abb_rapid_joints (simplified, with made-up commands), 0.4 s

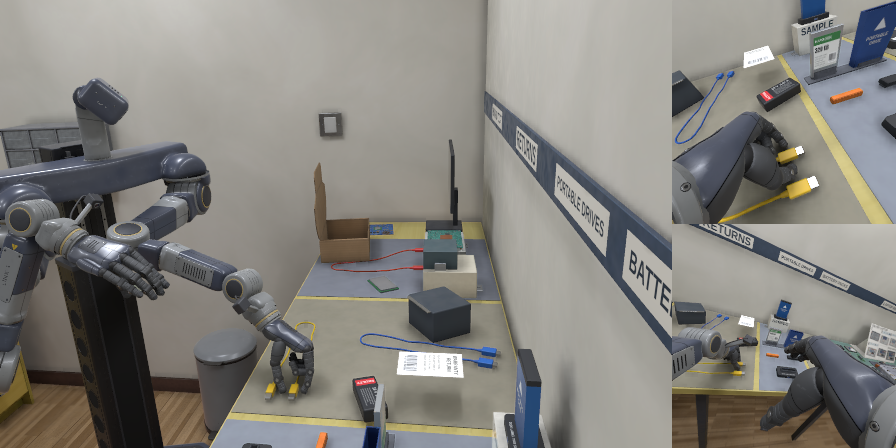R joints 43 58 -30 122 58 -99 35, 465 -164 261, 24 38 -89, 94 13 31, 96, tips 15 -12 123, 21 106 124, 4 106 125, -13 107 122, -28 104 102. L joints -59 82 102 73 -74 -34 20, 645 26 15, 23 -33 -91, -82 -57 0, 16, tips 15 -25 124, 15 -69 125, 6 -43 74, -10 -40 66, -22 -39 60. Torso joints 563. Base. Camera 1359 -616 656, -63 71 -30, 76 65 -6
T_ROB_R: MoveAbsJ [42.9,58.5,-29.9,122.0,57.7,-99.0,34.5], v10, fine, tool0;
T_ROB_R: g_MoveTo 96.0;
T_ROB_R: Set_thumb [15.0,-12.0,123.1];
T_ROB_R: Set_index [21.1,105.6,124.2];
T_ROB_R: Set_middle [4.0,106.3,125.3];
T_ROB_R: Set_ring [-12.5,106.7,121.6];
T_ROB_R: Set_little [-28.1,104.4,102.2];
T_ROB_L: MoveAbsJ [-58.7,81.9,101.8,73.1,-73.7,-34.0,19.6], v10, fine, tool0;
T_ROB_L: g_MoveTo 16.2;
T_ROB_L: Set_thumb [15.2,-24.8,124.2];
T_ROB_L: Set_index [15.3,-68.7,125.5];
T_ROB_L: Set_middle [6.4,-43.5,74.2];
T_ROB_L: Set_ring [-9.8,-39.9,66.3];
T_ROB_L: Set_little [-21.6,-39.0,59.8];
Set_torso [562.8];
Set_base [0.0,0.0,0.0];

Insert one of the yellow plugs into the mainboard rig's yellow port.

T_ROB_R: MoveAbsJ [42.9,58.4,-30.0,121.9,57.7,-98.9,34.5], v10, fine, tool0;
T_ROB_L: MoveAbsJ [-58.6,81.8,101.9,72.8,-73.7,-33.9,19.7], v10, fine, tool0;
T_ROB_L: g_MoveTo 8.6;
T_ROB_L: Set_thumb [15.4,-30.0,124.1];
T_ROB_L: Set_index [15.3,-63.7,125.5];
T_ROB_L: Set_middle [6.3,-43.3,73.6];
T_ROB_L: Set_ring [-9.8,-39.9,66.4];
T_ROB_L: Set_little [-21.4,-39.0,59.9];
